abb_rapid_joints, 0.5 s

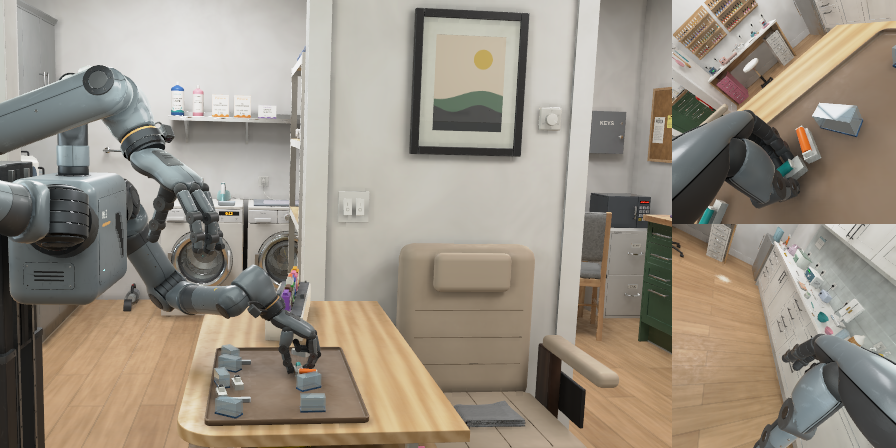R joints 93 145 -69 121 -81 81 -147, 348 -453 1261, 0 1 -100, 83 -56 0, 96, tips 17 -13 122, 29 106 123, 6 107 125, -18 107 121. L joints 18 31 -46 114 1 -80 59, 528 86 883, 3 -1 -100, -100 -3 -3, 19, tips 16 -26 124, 25 -62 125, 6 -61 125, -13 -40 67. Torso joints 697. Base. Camera 520 -1507 1424, 5 99 -13, 100 -5 3
T_ROB_R: MoveAbsJ [93.5,145.1,-69.2,121.0,-81.0,80.8,-147.0], vmax, fine, tool0;
T_ROB_R: g_MoveTo 96.0;
T_ROB_R: Set_thumb [16.9,-12.7,121.9];
T_ROB_R: Set_index [29.1,106.0,123.5];
T_ROB_R: Set_middle [5.6,107.0,124.6];
T_ROB_R: Set_ring [-18.0,106.8,121.1];
T_ROB_L: MoveAbsJ [17.5,30.5,-46.4,114.3,1.1,-80.3,59.4], vmax, fine, tool0;
T_ROB_L: g_MoveTo 18.5;
T_ROB_L: Set_thumb [16.2,-26.2,124.2];
T_ROB_L: Set_index [24.8,-61.9,124.6];
T_ROB_L: Set_middle [5.6,-60.6,124.9];
T_ROB_L: Set_ring [-13.1,-39.8,66.6];
Set_torso [697.0];
Set_base [0.0,0.0,0.0];

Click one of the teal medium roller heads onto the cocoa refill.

T_ROB_R: MoveAbsJ [93.6,145.2,-69.1,121.0,-80.9,80.9,-147.1], vmax, fine, tool0;
T_ROB_R: Set_thumb [16.8,-12.7,121.9];
T_ROB_L: MoveAbsJ [18.9,31.4,-44.2,118.3,3.5,-84.7,58.1], vmax, fine, tool0;
T_ROB_L: g_MoveTo 0.0;
T_ROB_L: Set_thumb [18.9,-48.9,117.6];
T_ROB_L: Set_index [24.1,-51.1,121.2];
T_ROB_L: Set_middle [5.6,-49.4,120.3];
T_ROB_L: Set_ring [-13.1,-40.3,64.1];
Set_base [-0.1,0.0,0.0];
